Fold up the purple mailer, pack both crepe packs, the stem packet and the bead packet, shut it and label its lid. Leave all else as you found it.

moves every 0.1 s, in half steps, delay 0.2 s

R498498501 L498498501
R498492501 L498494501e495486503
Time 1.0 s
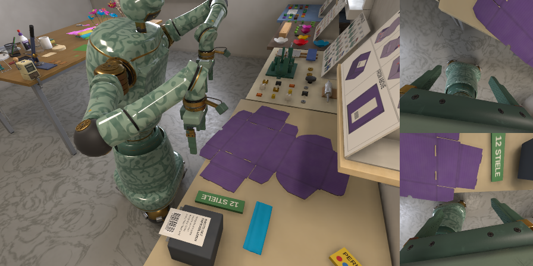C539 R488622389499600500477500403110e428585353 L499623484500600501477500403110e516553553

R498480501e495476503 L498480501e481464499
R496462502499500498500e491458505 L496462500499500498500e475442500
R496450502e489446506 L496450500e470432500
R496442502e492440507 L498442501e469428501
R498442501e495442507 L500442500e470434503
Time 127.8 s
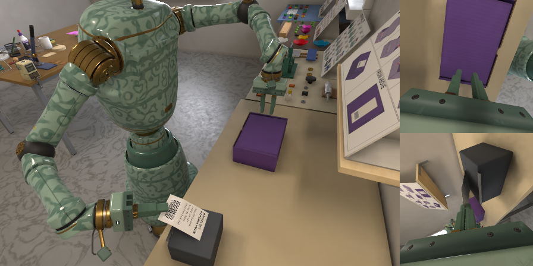C539 R472623332595523522475597508000e368609371 L554627430499600491410503543024e543552503

R570492571
R571494568499504498500
R572496570500504500500e527506478
R570496571500504500500e535506472
R570496571e545516478
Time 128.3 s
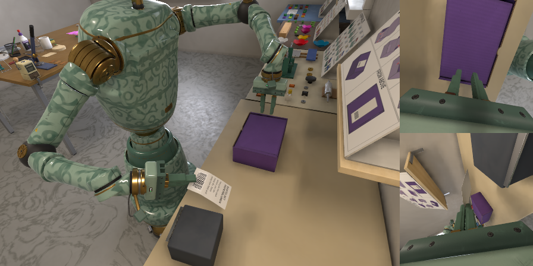C539 R493620353596523518475596509000e372610368 L554627430499600491410503543024e543552503

R566496576500502500500e555542504
R564496579500504500500e565570540
R558498582500504500500e569580567
R554500587500504500500
R550500587
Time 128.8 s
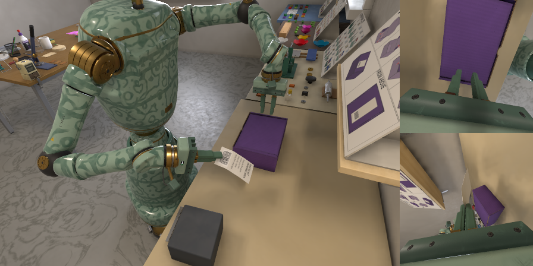C539 R509619372596522516476597509000e388624373 L554627430499600491410503543024e543552503

R549500590500504500500
R546500589
R545500592500502500500
R544502590501502502500
R545500587
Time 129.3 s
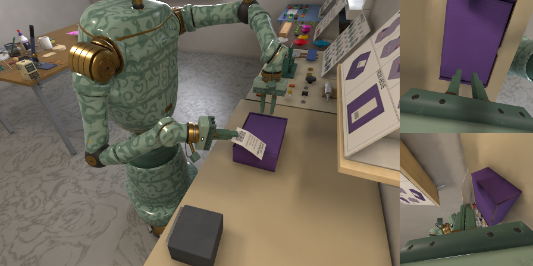C539 R522619396597522512477597510000e405637399 L554627430499600491410503543024e543552503

R536500571
R525500550
R512500526
hold
hold
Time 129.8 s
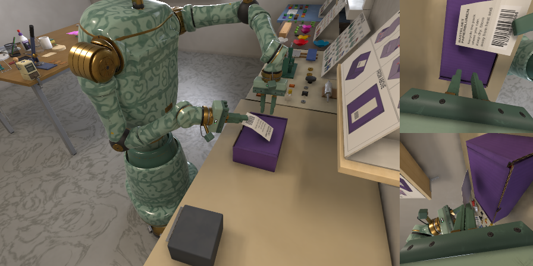C539 R532620414597523511476597511000e414638416 L554627430499600491410503543024e543552503

hold
hold
R504508498
R510520497
R514530497500502500500
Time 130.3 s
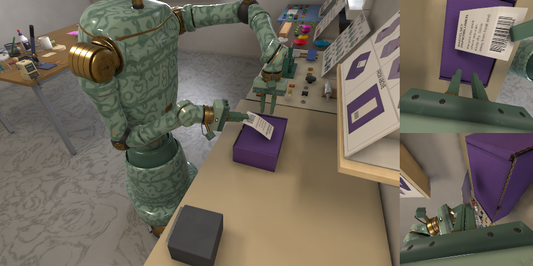C539 R532620414597523512476597511000e414638415 L554627430499600491410503543024e543552503

R514538497
R508536498
R500532500 L498500496
R496528502 L497500479
R495522503 L496502455500498500500
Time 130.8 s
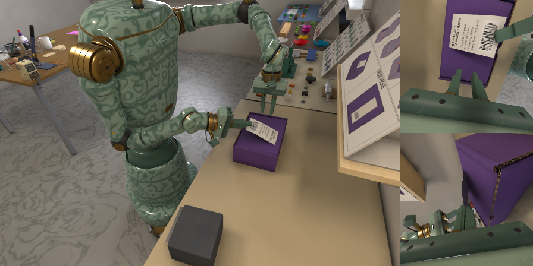C539 R535629413597523511476597511000e413638414 L554627430499600491410503543024e543552503

R494516501 L493506424
R496512500 L490510405500498500500
L487516421
L485520447
L491514475
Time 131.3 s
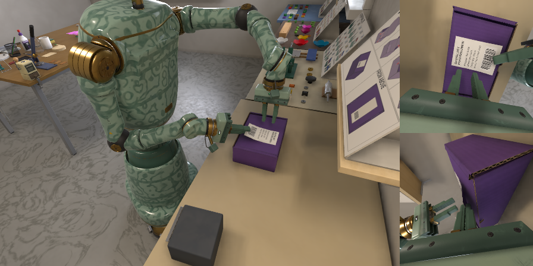C539 R534634414597523511476596511000e411638413 L552629412499600492409503542024e537557484

hold
hold
hold
hold
R496498502 L500512500
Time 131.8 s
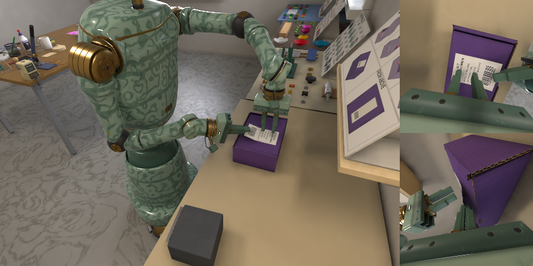C539 R534634414597523511476596511000e411638413 L551631407499600491409503542024e535559481

R493498504 L500526500
L498530501
R496500502500500500513 L498524501
R498500501 L500516500
L500510500
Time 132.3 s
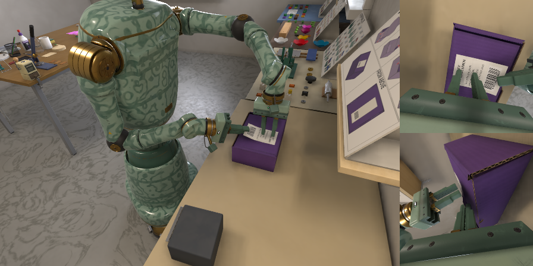C539 R534634414597523511476596511000e411638414 L551636407499600491409503542024e535563480

R498500501
R496496502
R481496503 L500508500498498501500
R464496506
R454496507 L498508501500500500500
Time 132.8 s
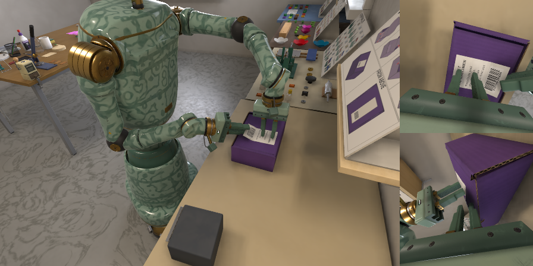C539 R533633415597523511476597511013e409638415 L551637407499600491409503542024e535563480

R453494501499500498511 L498506501
R458490473 L498494501
R461490441498500501517 L495482503e503480505
R460482417500500500500 L477472508
R455478404500502500515 L458472518
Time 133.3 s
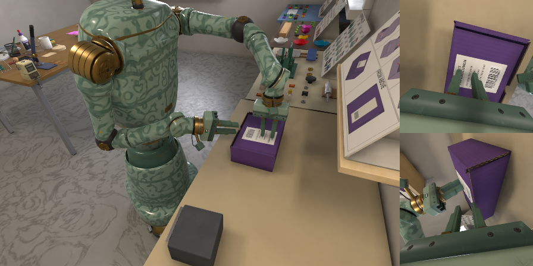C539 R521631411597522510477597511037e397636409 L551637408499600491409503542024e535561481

R453476400 L445486525
R457478408500500500506 L446504527
R464482426 L466522516
R475486450 L487532505
R488492474 L496528502
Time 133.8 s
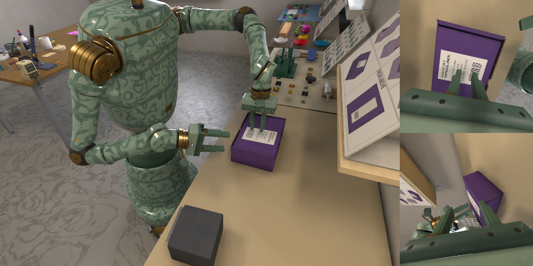C539 R508625385597523511476596511060e385627384 L539635413500600491409504542024e538556487

L498514501
R500500500 L498508501
R500500500
hold
hold
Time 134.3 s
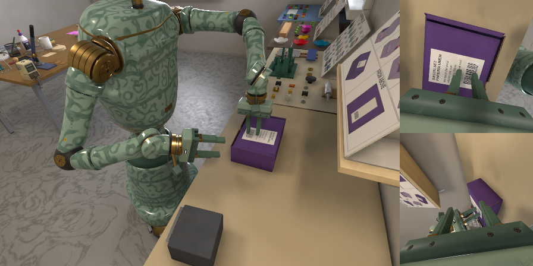C539 R507624382597523510476597511060e383625381 L538638413499600491409503542024e538559486

hold
hold
R500502500
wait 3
L498476501
L500444504500500500506e502458508
L509418525
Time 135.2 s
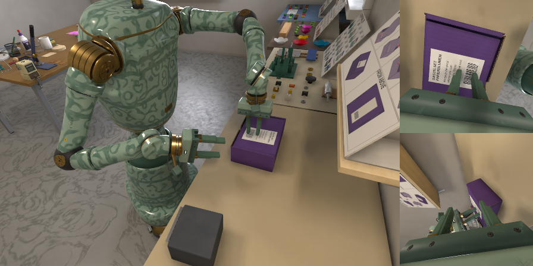C539 R507625382597523510476597511060e383625381 L538634413499600491409503542027e538558486

L515416553500500500518
R501498502 L524432582
L532458601501500502512
L535470611
L533474607e506480608
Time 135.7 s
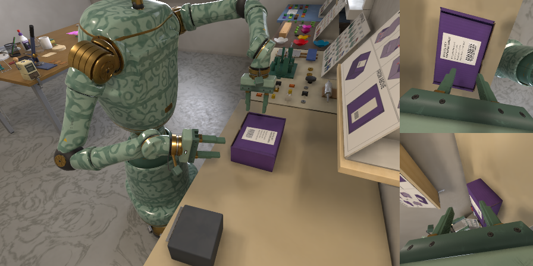C539 R507625382597523510476597511060e383625380 L543618429499600490409503541060e542545504

L525478589e500486584
L518484563e497490561
L509492534
hold
L501500502
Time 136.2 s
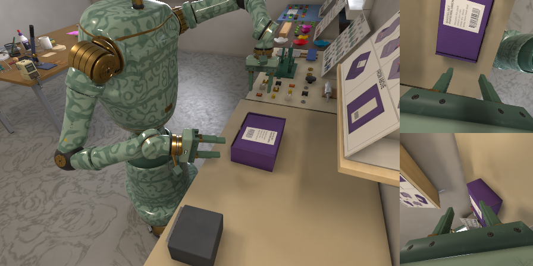C539 R507625382597523510476597511060e383625381 L549613449499600490409503541060e543541524

hold
hold
hold
hold
hold
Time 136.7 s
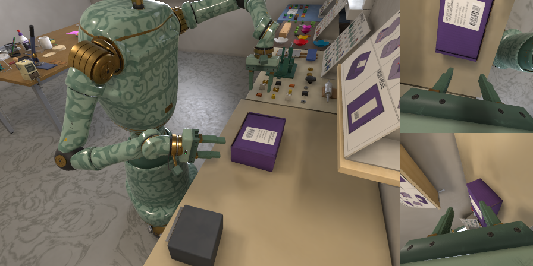C539 R507625382597523510476597511060e383625381 L550613449499600491409503541060e543541524

hold
hold
hold
hold
hold
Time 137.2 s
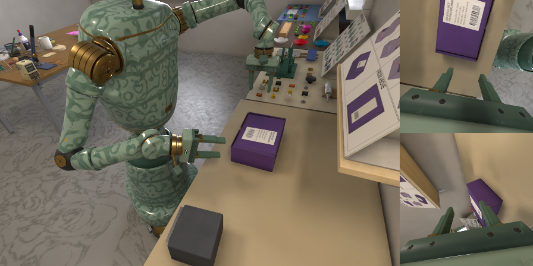C539 R507625382597523510476597511060e383625381 L550613449499600491409503541060e543541524

done
